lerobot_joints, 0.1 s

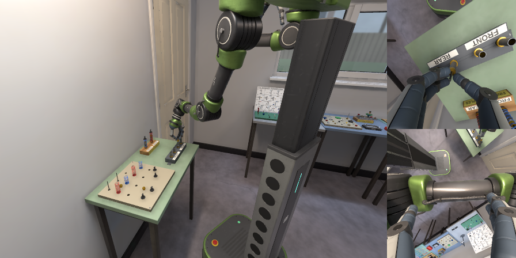R joints 3 81 130 2 110 -1, 250 -232 1642, 0 0 -100, 100 0 0, 126, tips 0 -75 146, 12 74 147, -12 74 147. L joints -13 20 64 -32 -92 -75, 572 154 931, 1 -11 -99, -2 99 -12, 4, tips 0 11 145, 12 -11 146, -12 -10 146. Torso joints 833. Base. Camera -365 775 1537, 70 -57 -43, -63 -78 2
{"right_j1.pos": 2.7, "right_j2.pos": 80.7, "right_j3.pos": 129.7, "right_j4.pos": 1.8, "right_j5.pos": 109.6, "right_j6.pos": -1.4, "right_grip.pos": 100, "right_thumb_x.pos": 0.0, "right_thumb_y.pos": -74.8, "right_thumb_z.pos": 145.6, "right_index_x.pos": 11.5, "right_index_y.pos": 73.6, "right_index_z.pos": 146.7, "right_middle_x.pos": -11.5, "right_middle_y.pos": 73.6, "right_middle_z.pos": 146.7, "left_j1.pos": -12.8, "left_j2.pos": 20.0, "left_j3.pos": 64.1, "left_j4.pos": -32.4, "left_j5.pos": -92.4, "left_j6.pos": -74.6, "left_grip.pos": 4, "left_thumb_x.pos": 0.0, "left_thumb_y.pos": 11.4, "left_thumb_z.pos": 145.1, "left_index_x.pos": 11.5, "left_index_y.pos": -10.6, "left_index_z.pos": 145.9, "left_middle_x.pos": -11.5, "left_middle_y.pos": -9.7, "left_middle_z.pos": 146.3, "t1.pos": 832.7, "forward.pos": 0.0, "left.pos": 0.0, "turn_left.pos": 0.0}

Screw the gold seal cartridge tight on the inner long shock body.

{"right_j1.pos": 2.7, "right_j2.pos": 80.8, "right_j3.pos": 129.8, "right_j4.pos": 1.8, "right_j5.pos": 109.5, "right_j6.pos": -1.4, "right_grip.pos": 100, "right_thumb_x.pos": 0.0, "right_thumb_y.pos": -74.8, "right_thumb_z.pos": 145.6, "right_index_x.pos": 11.5, "right_index_y.pos": 73.6, "right_index_z.pos": 146.8, "right_middle_x.pos": -11.5, "right_middle_y.pos": 73.6, "right_middle_z.pos": 146.8, "left_j1.pos": -11.9, "left_j2.pos": 22.7, "left_j3.pos": 60.1, "left_j4.pos": -28.5, "left_j5.pos": -100.4, "left_j6.pos": -58.4, "left_grip.pos": 0, "left_thumb_x.pos": 0.0, "left_thumb_y.pos": 7.4, "left_thumb_z.pos": 145.1, "left_index_x.pos": 11.5, "left_index_y.pos": -7.6, "left_index_z.pos": 145.9, "left_middle_x.pos": -11.5, "left_middle_y.pos": -5.7, "left_middle_z.pos": 146.3, "t1.pos": 832.7, "forward.pos": 0.0, "left.pos": -0.1, "turn_left.pos": 0.0}
